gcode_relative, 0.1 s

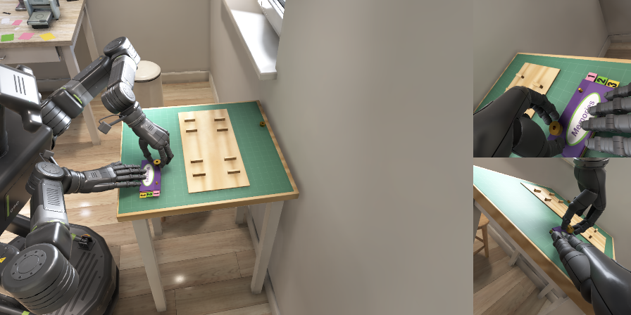R 357 101 759, 9 24 -97, 72 65 23, 30, tips 55 104 75, 27 143 97, 4 153 102, -18 145 97, -40 123 85. L 465 201 811, 0 -1 -100, -98 18 0, 27, tips 14 -26 124, 23 -68 125, 6 -68 125, -10 -40 66, -22 -40 59. Base. Camera 796 -489 1563, -8 71 -70, 98 17 6

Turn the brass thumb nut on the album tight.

T1 G91 G1 X0.0 Y0.0 Z0.0 A0.0 B0.0 C0.0 S14.8
T1 M100 (ring) 0.1 -1.4 0.2
T2 G91 G1 X0.2 Y-0.7 Z0.0 A-0.1 B0.0 C11.1 S27.0
